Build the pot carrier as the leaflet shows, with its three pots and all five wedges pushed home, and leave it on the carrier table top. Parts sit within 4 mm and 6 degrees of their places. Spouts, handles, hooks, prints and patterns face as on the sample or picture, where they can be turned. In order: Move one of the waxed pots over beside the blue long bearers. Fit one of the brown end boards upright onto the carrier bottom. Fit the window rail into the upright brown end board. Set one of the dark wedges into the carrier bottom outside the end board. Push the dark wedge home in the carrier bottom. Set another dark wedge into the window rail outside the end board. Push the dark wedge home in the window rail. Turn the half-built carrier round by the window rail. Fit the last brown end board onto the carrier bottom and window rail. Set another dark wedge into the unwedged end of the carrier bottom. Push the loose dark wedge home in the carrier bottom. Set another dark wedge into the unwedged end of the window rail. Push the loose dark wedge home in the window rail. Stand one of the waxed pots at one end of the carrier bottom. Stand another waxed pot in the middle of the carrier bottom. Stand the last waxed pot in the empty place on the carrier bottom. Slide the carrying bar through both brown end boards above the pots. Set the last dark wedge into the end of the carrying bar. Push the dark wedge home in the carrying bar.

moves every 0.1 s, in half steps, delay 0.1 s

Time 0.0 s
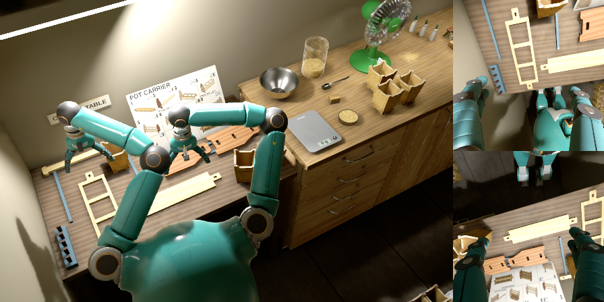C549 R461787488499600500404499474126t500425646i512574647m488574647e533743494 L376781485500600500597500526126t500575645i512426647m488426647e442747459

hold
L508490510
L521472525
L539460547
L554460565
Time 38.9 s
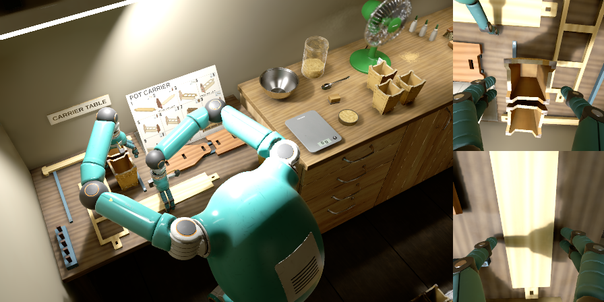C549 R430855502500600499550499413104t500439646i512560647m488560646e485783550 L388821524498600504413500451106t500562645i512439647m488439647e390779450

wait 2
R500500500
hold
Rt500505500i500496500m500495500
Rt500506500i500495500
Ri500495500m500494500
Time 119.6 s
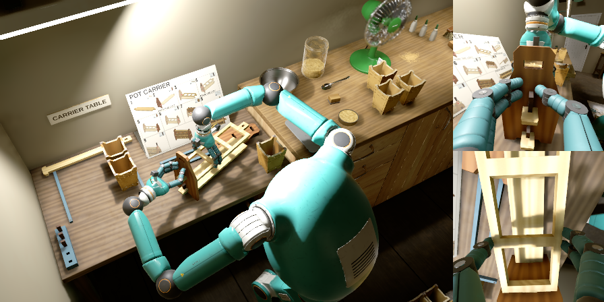C549 R474830535501600503576501435106t500436645i512559647m488559647e539776566 L447818508560509579580503439019t500519645i512483647m488483647e449837401

L488500510
L490508508
L496514504
L498518500
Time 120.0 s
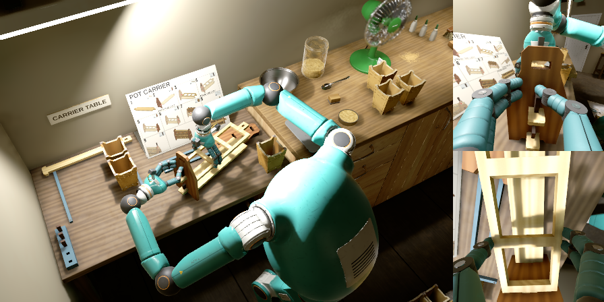C549 R474830535501600503576501435106t500436645i512559647m488559647e539776566 L445818510560509579579503439019t500519645i512482647m488483647e447837403

L498518500
L500522500
L500528500
L498534500498500502500
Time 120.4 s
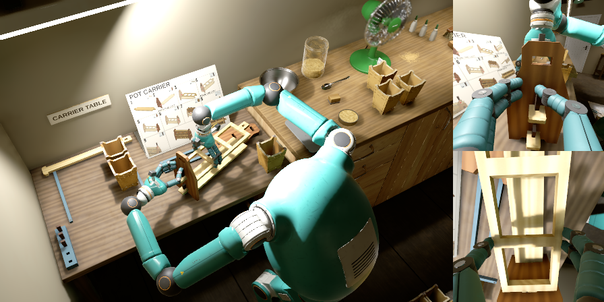C549 R474830535501600502576501435106t500436645i512559647m488559647e539776566 L445820510560508579580503439019t500519645i512482647m488483647e448838404

L498534500
L498530500t500499500
L498526500
hold
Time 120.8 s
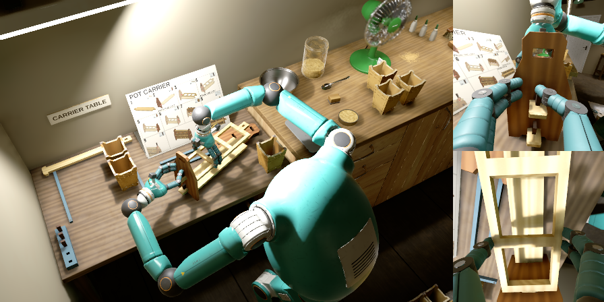C549 R474830535501600502576501435106t500436645i512559647m488559647e539776566 L445823510560507580580503439020t500520646i512482647m488483647e449840404

hold
L496502494
L488486482
L465478457t500498499e493474476
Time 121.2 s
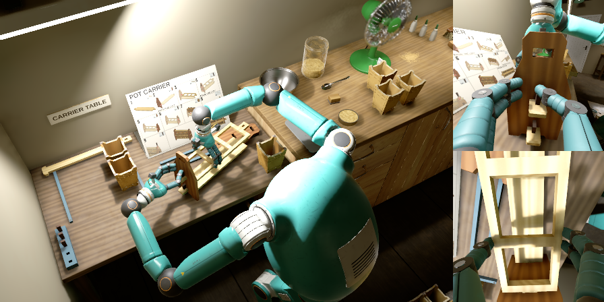C549 R474830535501600502576501435106t500436645i512559647m488559647e539776566 L444822509560508579580502439019t500519646i512482647m488483647e449840403

R500496500 L444480435t500499500e495472472
R500482498 L426486434e492474486
R500466498502500498500 L413486444t500501500e482472506
R498444498502498496500 L411480466e471468529
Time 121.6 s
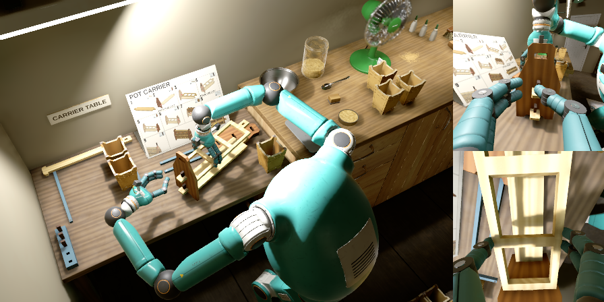C549 R474827535501600503576501435106t500436645i512559647m488559647e539776566 L431818497560509580580503440018t500518646i512482647m488483647e448834399

R496424496502498494500 L418474488e465464545
R492412492506498488500e479448449 L432470502e467462549
R490414486509500480500e470436421 L444468505
R490436484510512482500e472444421 L454472505
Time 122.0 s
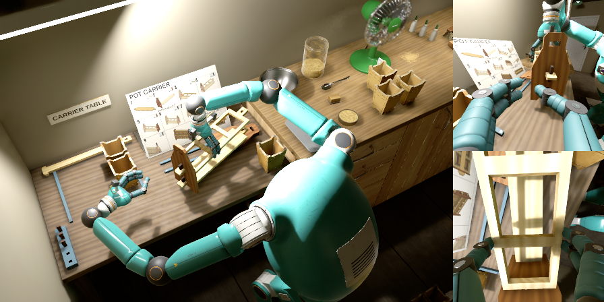C549 R473812534509599506577497436106t500436645i512559647m488559647e536767559 L414812494560509579579503439019t500519645i512482647m488483647e441827407

R492458486510526490500e480460436 L464476505
R494474490512534494500e487478450 L474484507
R496480492510536496500e485490460 L482494506
R496484492510536498500e487496468 L490500502
